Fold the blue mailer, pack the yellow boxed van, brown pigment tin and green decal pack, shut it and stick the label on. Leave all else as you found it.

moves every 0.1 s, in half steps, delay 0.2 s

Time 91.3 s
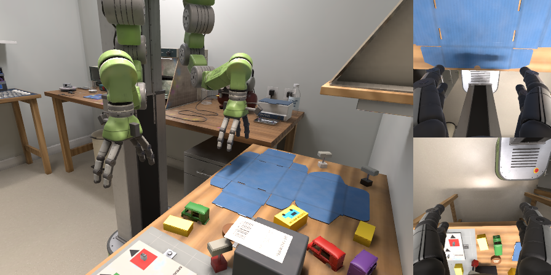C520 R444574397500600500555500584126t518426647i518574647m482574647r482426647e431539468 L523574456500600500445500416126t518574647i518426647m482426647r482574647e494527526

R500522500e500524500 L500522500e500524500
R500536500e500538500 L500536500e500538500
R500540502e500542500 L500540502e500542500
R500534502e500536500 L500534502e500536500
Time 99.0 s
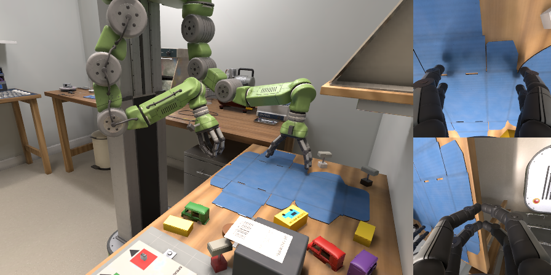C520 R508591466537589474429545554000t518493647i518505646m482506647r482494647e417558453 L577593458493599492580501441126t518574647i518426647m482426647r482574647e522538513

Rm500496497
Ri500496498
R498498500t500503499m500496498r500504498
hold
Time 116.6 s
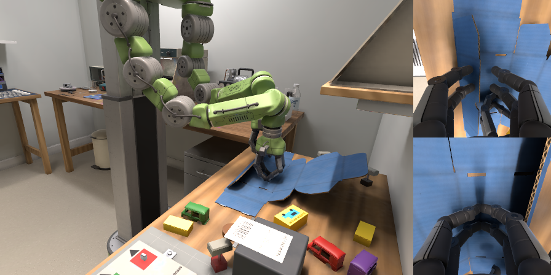C520 R552599436505600502415503552000t519494644i518503644m482502644r482493644e475548451 L554587463513599491585484449031t518523647i518476647m482480646r482523647e500546526

L465502519m500499500
L473508514m500499500
L486506507m500498500
L496504502
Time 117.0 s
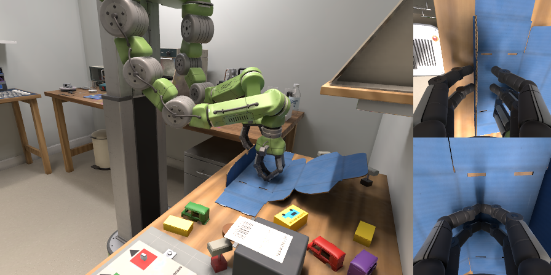C520 R552599436505600502415503552000t519494644i518503644m482502644r482493644e475548451 L545585468514599491585483449030t518523647i518477647m482480646r482523647e494546533

Lm500498500
hold
hold
hold
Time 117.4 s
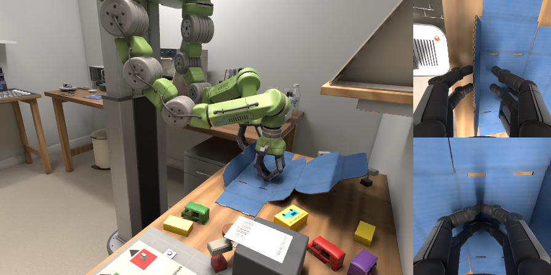C520 R552599436505600502415503552000t519494644i518503644m482502644r482493644e475548451 L543586470514599491585484449030t518523647i518477647m482477646r482523647e493547535

L506502496
L508504495
hold
hold
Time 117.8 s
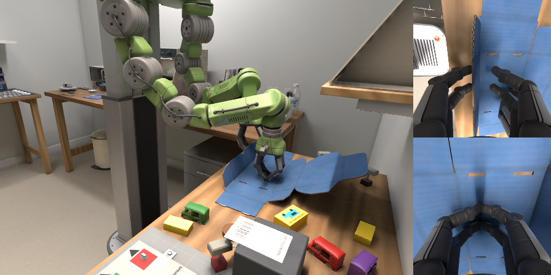C520 R552599436505600502415503552000t519494644i518503644m482502644r482493644e475548451 L544586469514599491585484449030t518523647i518477647m482476647r482523647e493547534

hold
R491510491t499518491i500471482m500474483r500527483 L509468509i500501499m500501500
R485494481t499494501i500499499m500501499r500502498 L520436525502506498500
R469488460t500471504i500535504m500536504r500468503 L557444536501528488500
R456484445t500458502i500541504m500541504r500460503 L593468543502548478500
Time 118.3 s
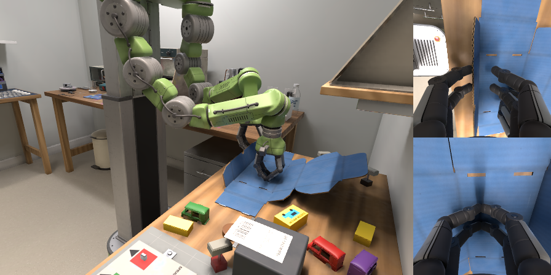C520 R551598435504600502415503552000t519493644i518503644m482503644r482493644e475548450 L545584470514599491585484449031t518523647i518477647m482476647r482523647e493546534

R443488436502500500500i500542501m500541501r500461501 L612484548504560470500i500499500
R439494432t500482498i500524498r500479499 L619492544508566467500
R441498430500500502500t500494499 L624496527515564463500
R443500428 L625500505523558460500
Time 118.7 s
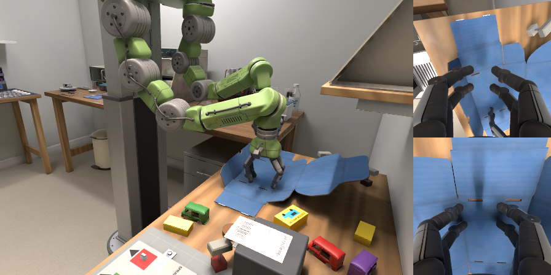C520 R543596424504600504414502552068t518455647i518539648m482540648r482458648e469550447 L563575478524596487562474426030t518523647i518478646m482477647r482523647e495543535

R441500428 L621502483529554458500
R441500430500500502500 L616500468535550453500
R452504443 L614500462535546453500
R465506460 L613500460533542456500
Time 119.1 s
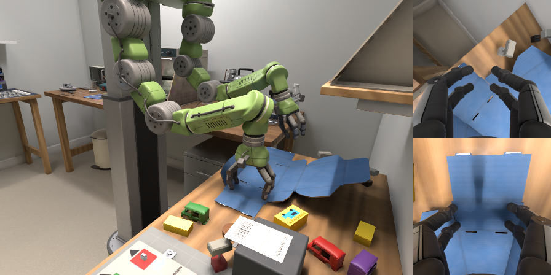C520 R529596409504600505414501552086t518449646i518551646m482551646r482450647e461551443 L591575480543589486515478404030t518523647i518477646m482477647r482523647e504544530

R481506481 L609504454524530468500
R494502496 L603508448513518481500
L596508447503508490500
L585508450
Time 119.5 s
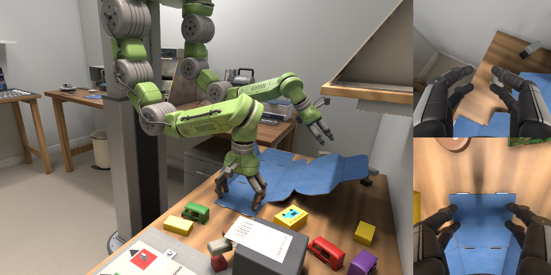C520 R521597400504600505414501552086t518449646i518551646m482551646r482450647e458551441 L617576470564576490483501402030t518523647i518477646m482477647r482523647e515542522

L552502468
hold
R496498502
hold
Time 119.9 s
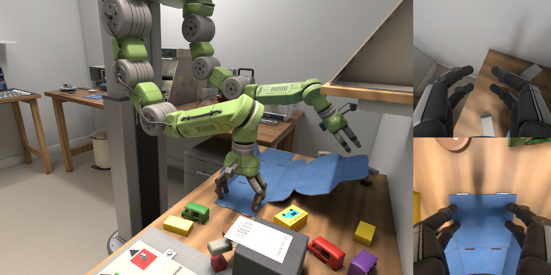C520 R522597400503600505414500552086t518449646i518551646m482551646r482450647e458551441 L634578460566574489479504402030t518523647i518477646m482477647r482523647e529535512

hold
hold
hold
L496500500
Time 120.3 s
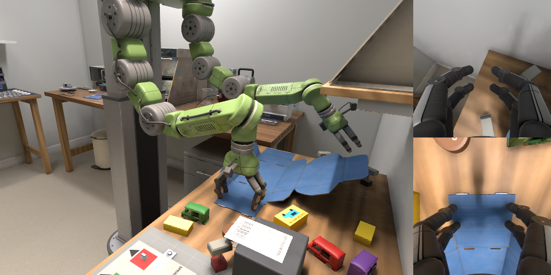C520 R521597400503600504414500552086t518449646i518551646m482551646r482450647e458551441 L634577460567574489479504402030t518523647i518477646m482477647r482523647e529535512

L496498502
hold
hold
hold
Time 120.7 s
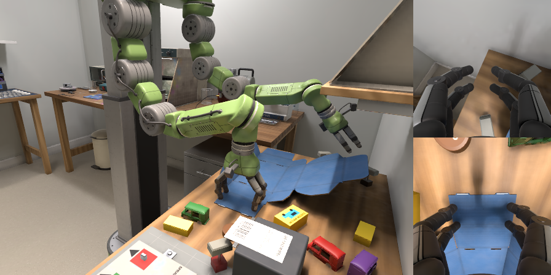C520 R521597400503600505414500552086t518449646i518551646m482551646r482450647e458551441 L634577460567574489479504402030t518523647i518477646m482477647r482523647e529535512

Lt500504501i500496501m500496501r500504501
Lt500524503i500476503m500476503r500524503
Lt500551497i500451498m500447497r500553497
Lt500559488i500435486m500437487r500563487
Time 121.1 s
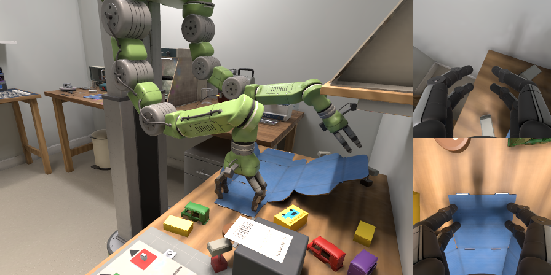C520 R521597400503600505414500552086t518449646i518551646m482551646r482450647e458551441 L634577460567574489479504402036t518526647i518474647m482474647r482525647e529535512

Lt500551478i500444479m500445478r500555478
Lm500468482r500532482
Lt500513490
hold
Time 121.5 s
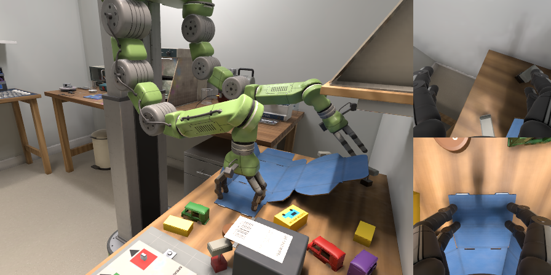C520 R521597400503600505414500552086t518449646i518551646m482551646r482450647e458551441 L634577460567574489479504402126t518592635i518405635m482406635r482593635e529535512

Lt500504495
Lt500501498
R498502500 L500504496498504502500t500501499
R496512496 L507514481496514506500
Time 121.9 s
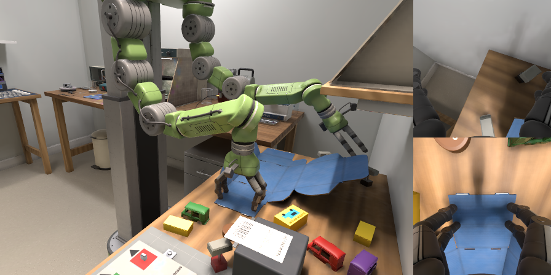C520 R521597400503600505414500552086t518449646i518551646m482551646r482450647e458551441 L634577460567574489479504402126t518600628i518398629m482398629r482601630e529535512

R496520494500502500500 L514524471495522510500
R496522496 L516526467495524512500
R496526498500500500500 L510524467495522510500
R494528500i500497502 L500520468496512506500
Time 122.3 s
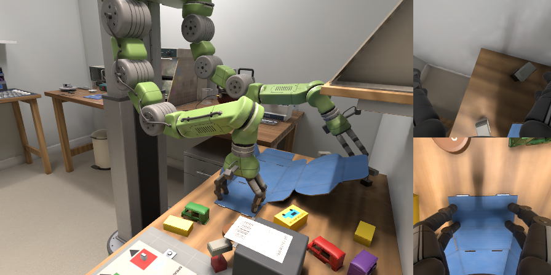C520 R521598399503600504415500553087t518450646i518553645m482551646r482450647e459551441 L636581456561577479468500405126t518601627i518398629m482398629r482601630e533533511

R492528501 L492518469498506502500
Rt500498501i500495503r500498500 L488516469
Rt500497501 L486504477498500498500
Ri500494503m500499501 L485480491496500494500
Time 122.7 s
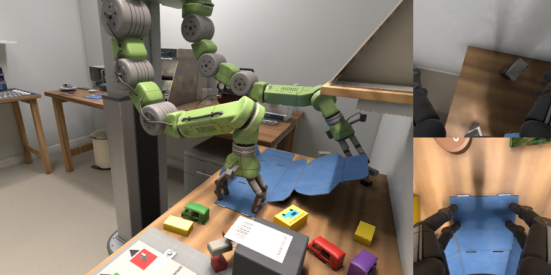C520 R522598399502600503415500553088t518451646i518554645m482552646r482450646e459551441 L635586449555579473460496408126t518601627i518398629m482398629r482601630e537530509

R490530501i500493503 L478454506495502488500
Rt501496500i500492503 L463430519493504482500
Rt501495500i500491503 L450418526493506484500
L440418532497508492500
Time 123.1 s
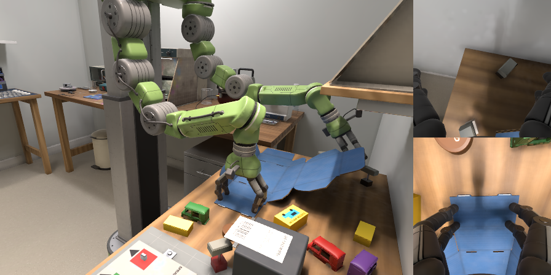C520 R522598399502600503415500553087t518451647i518555646m482551647r482449647e459551441 L631579449560574469459496409126t518601627i518398629m482398629r482601630e532534510

Rt501495501i500491503 L436426535504512504500
Ri500490503m500501500 L434442535511520519500
Rm500501499 L430456535516520531500r500502499
Rt500495500e486512505 L423464542521514539500e502454506
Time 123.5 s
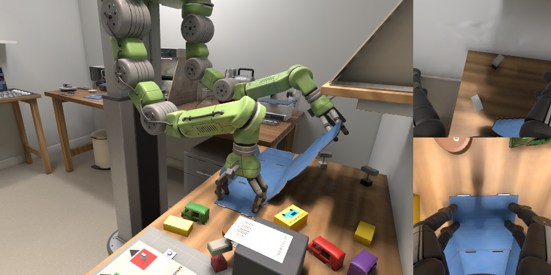C520 R522598399502600503415500553087t518450647i518553646m482550647r482449646e460551440 L618562457559572464452496412126t518601627i518398629m482398629r482601630e520539519

Ri500490503e486514505 L415472546525506542500r500502499e500448504
Rt500494500i500489503 L407478549527502542500r500501499
L401486551527500540500
Rt501494500i500488502 L400494553525498534500
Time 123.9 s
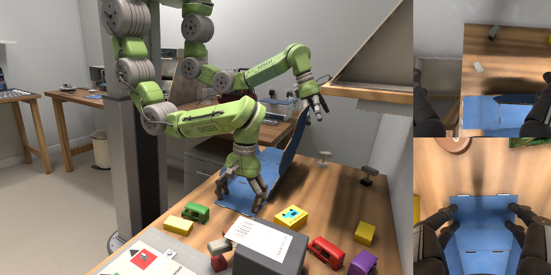C520 R522598399501600503415500553088t518450647i518553647m482551646r482449646e460552440 L600555468535590473446496416126t518601627i518398629m482398629r482603629e519531522

L403506551522498526500r500502498
Ri500488502 L409518549519500519500e450498528
Ri500488502 L415532546513500513500e442520532
Ri500488502e486514505 L421548542509500509500e439534539
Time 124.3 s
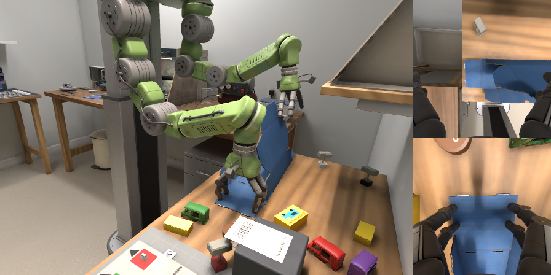C520 R522598399501600503415499553088t519449647i518553647m482551646r482449646e460552440 L579555481516598488447498415126t518601627i518398629m482398629r482603629e512525526

Ri500487502e484510505 L428554537r500500499e439536539
L440556530504500506500
Rt500497500 L459548521
L480526507
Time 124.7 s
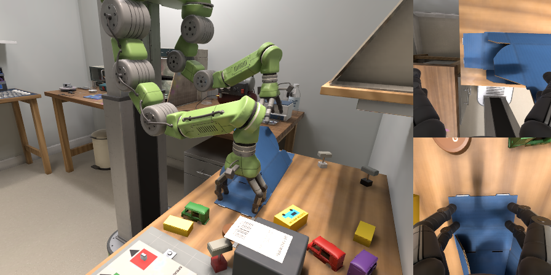C520 R521598399501600503415499553088t519448647i518552647m482551646r482449646e460552440 L562565491511599493447500415126t518601627i518398629m482398629r482602629e499532534

L513494489
Ri500487502 L559450462500500500500r500504497
Rt500499500 L602424437496502494500r500505496
Rr500501500 L630434418489502489500
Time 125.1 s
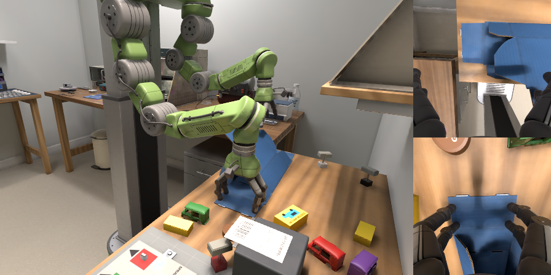C520 R521598399501600503415499553088t519447647i518551646m482551646r482448646e460552440 L561567492510599494448500415126t518601627i518398629m482398629r482600630e495534537

L642460412482502479500
Re486508505 L642488414473502464500r500502498e570524463
Rt500499500 L630510418467502454500
Rt500499500 L609520430468500452500r500501498
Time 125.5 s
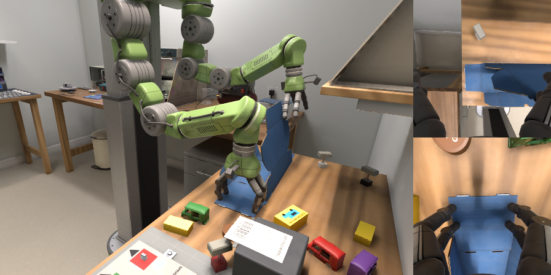C520 R522598399501600503415499553089t518448646i518553646m482551646r482449646e460552440 L589555474520597484446497416126t518601627i518398629m482398629r482603628e516527523

Ri500485502 L591522459473498460500
L581524512482498473500
Rr500499501 L567522545r500503498
Ri500484502 L536512531498498494500
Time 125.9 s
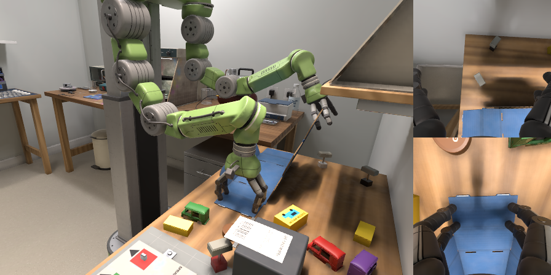C520 R522598399501600503415499553089t518448646i518553646m482551646r482449646e460552440 L612559463545582466445495416126t518601627i518398629m482398629r482599631e523536520

hold
Rt500500501 L500502496
Ri500483502
hold
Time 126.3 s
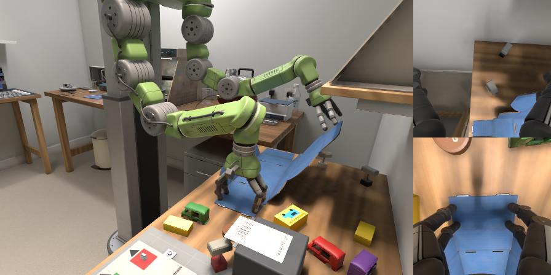C520 R522598399501600504415499553088t518448646i518552646m482551646r482449647e460552440 L619560469549580464446496416126t518601627i518398629m482398629r482603628e525537523

Rr500499500
Rt500501500 L502504494
Ri500482502 L501504492
hold
hold
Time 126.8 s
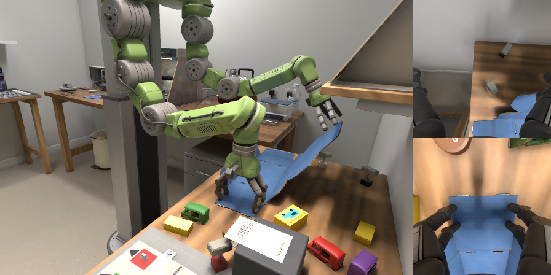C520 R522598399501600503415500553088t518448647i518552646m482551646r482449647e460552440 L620561469549580464446496416126t518601627i518398629m482398629r482603628e525538523

hold
R494494500t500505500i500489501m500494501r500504500 L483508513501482514500t500495503i500505503m500505503r500494503
R494456500t500511500i500488500m500489500r500510500 L466516531500464528500t500490508i500511507m500511507r500488507
R498422498t500511500i500491499m500487500r500512500 L459516539500456532500t500488510i500513508m500513508r500487508
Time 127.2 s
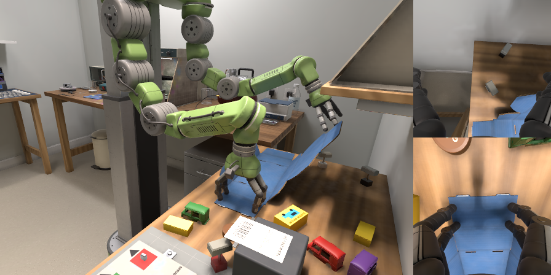C520 R521598399501600504415499553087t518448647i518550647m482551646r482449647e460552440 L619561469549580465448495415126t518601627i518398629m482398629r482603628e525538523

R495410510498500494500t500508500i500489499m500488500r500512500 L455512545500454532500t500489509i500512508m500512508r500488508
R487424541493500488500t500505500i500488500m500488500r500512500 L455512547500456534500t500489508i500510507m500510507r500488508
R483444571487500483500t500507500i500488500m500488500r500512500 L457516547500456534500t500489507i500512508m500512508r500488508
R483470591482500477500t500511500i500490500m500488500r500512500e425510568 L461518543500454532500t500490506i500512507m500512507r500489507e506494500
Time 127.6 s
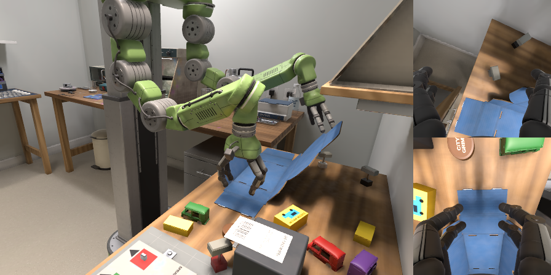C520 R521583400505600503415503553058t518460647i518535646m482537647r482462647e460548440 L611565478537591480480487403126t518587638i518412638m482413638r482587638e523537524

R481490602482500473500t500512500i500495500m500495500r500505500 L463522537500454530500t500499500i500506502m500505502r500497501e506490502
R480496606482502471500t500510500i500497500m500495500r500505500 L464524527500452528500t500490503i500519506m500519506r500482506
R477500604482502473500t500505500r500504500 L463528519502450524500t500501500i500503502m500502502r500497502
R485504595482500477500t500505499i500491498m500491498r500510498 L469528508501450518500t500500501i500499501
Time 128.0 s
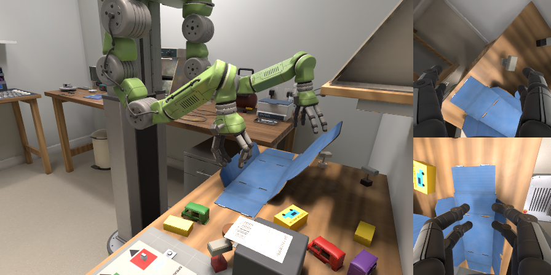C520 R518577420522597489418525551035t518473647i518524646m482525647r482474647e444551454 L602570487520597490518486403126t518578644i518424645m482424645r482576645e524534525

R492514587487500481500t500514495i500478492m500478492r500522492 L468534500501448516500t500501500i500496499m500496499r500503499
R503530564493500486500t500501500i500501500m500501500r500499500 L470534496501448514500t500491503i500515504m500516504r500485504
R515544539t500496501 L472534496503448512500t500498501i500499499m500499499r500501499
R521550515i500512504m500512504 L472538496503448512500
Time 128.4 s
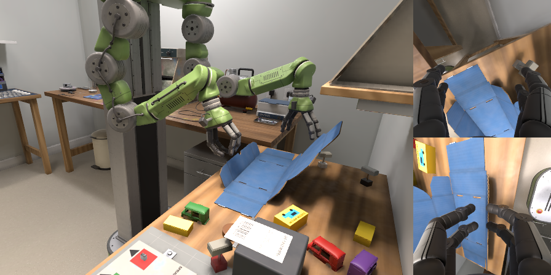C520 R516578440537590476424544547011t518484644i518511643m482511643r482489643e425556461 L595577489509600496555492417126t518575646i518428647m482428647r482572647e523535525

R520552499t500497501 L471542494501454512500
R519552491 L479550491501488508500i500496499r500504499
R517548489 L489554491500520504500t500501500m500499500
R512528493 L494536494500522502500
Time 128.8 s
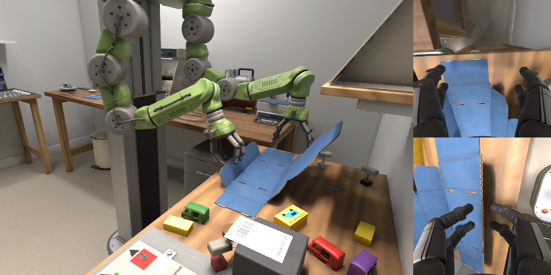C520 R521590442538589476424545547029t518477646i518522646m482522646r482478646e424558460 L589586488501600500580499441126t518573647i518427646m482427647r482573647e522539524

R502508498
hold
L498498502
hold
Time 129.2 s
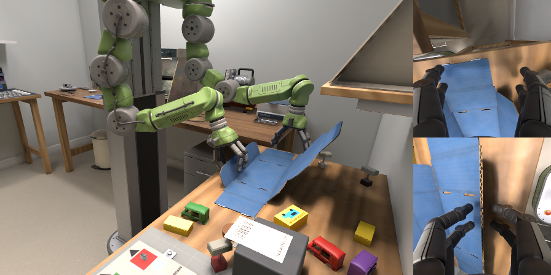C520 R523595441538589477424545547030t518477647i518523647m482523647r482477646e425559460 L588592487499600500573500432126t518574646i518426646m482426647r482574647e521541523

hold
L498498502
L496496504
hold
L498498504
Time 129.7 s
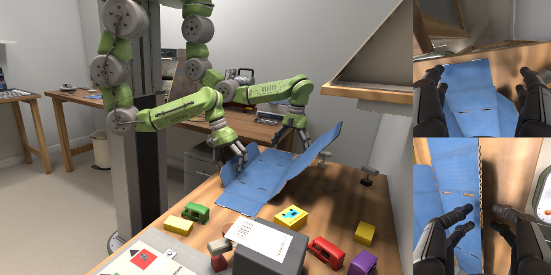C520 R523595441538589477424545547030t518477647i518523647m482523647r482477646e425559460 L588592487500600500573500432126t518574646i518426646m482426647r482574647e521541524

hold
hold
R498498502502500502500t500503500i500497500m500497500r500502500
R498498502502502504500t500505500i500495500m500495500r500504500
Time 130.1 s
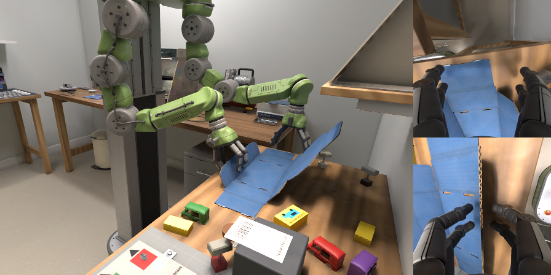C520 R523595441538589477424545547030t518477647i518523647m482523647r482477646e425559460 L588592488500600500573500432126t518574646i518426646m482426647r482574647e521541524

Rt500505500r500504500
Rt500505500i500495500m500495500r500504500
R498500502t500505500i500495500m500495500r500504500
R498500502500500502500t500505500i500495500m500495500r500504500
